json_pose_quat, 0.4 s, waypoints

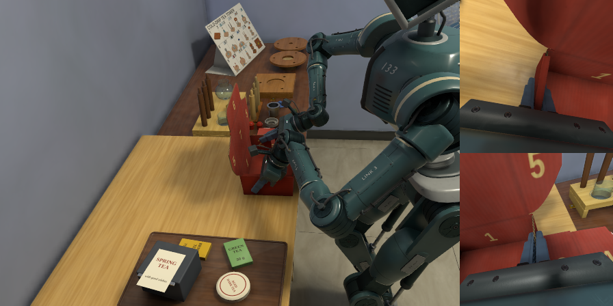R 443 -216 60, 89 -7 -45, -9 -100 0, 2. L 468 13 30, 54 -6 -84, -10 -99 0, 9. Base. Camera 404 1023 878, 11 -81 -57, -99 -6 -10
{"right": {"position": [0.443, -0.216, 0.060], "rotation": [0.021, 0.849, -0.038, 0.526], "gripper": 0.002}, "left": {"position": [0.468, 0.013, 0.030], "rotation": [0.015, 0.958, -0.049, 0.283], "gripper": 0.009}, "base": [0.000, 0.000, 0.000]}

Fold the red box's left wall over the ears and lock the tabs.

{"right": {"position": [0.443, -0.218, 0.050], "rotation": [0.023, 0.850, -0.037, 0.525], "gripper": 0.004}, "left": {"position": [0.469, 0.012, 0.029], "rotation": [0.017, 0.958, -0.050, 0.283], "gripper": 0.024}, "base": [-0.001, 0.000, 0.000]}
